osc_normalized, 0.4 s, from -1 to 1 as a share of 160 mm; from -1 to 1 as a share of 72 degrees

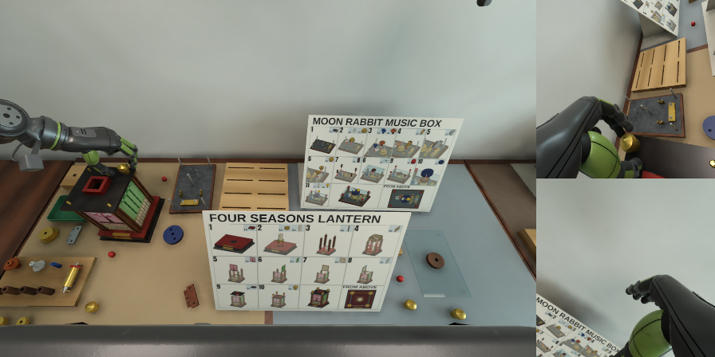R 530 -289 572, -1 0 -100, 100 0 -1, 96, tips 15 -12 123, 21 106 124, 4 106 125, -13 107 122, -28 104 102. L 458 379 214, 1 0 -100, -58 81 0, 36, tips 15 -21 125, 24 -72 125, 7 -72 125, -10 -40 66, -21 -39 59. Base. Head 0 55. Camera 95 1 684, 57 0 -82, 0 -100 0

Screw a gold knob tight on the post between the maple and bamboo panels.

[0.001, -0.002, -0.001, 0.000, 0.000, 0.000, -1.00, 0.000, 0.000, 0.000, 0.000, 0.000, 0.000, 0.000, 0.000, 0.000, 0.000, 0.000, 0.000, 0.000, 0.000, 0.000, -0.003, -0.003, 0.001, -0.003, -0.001, 0.155, 0.24, 0.000, 0.000, 0.000, 0.000, 0.000, 0.000, 0.000, 0.000, 0.000, 0.000, 0.000, 0.000, 0.000, 0.000, 0.000, 0.000, 0.000, 0.000, 0.000, 0.000]
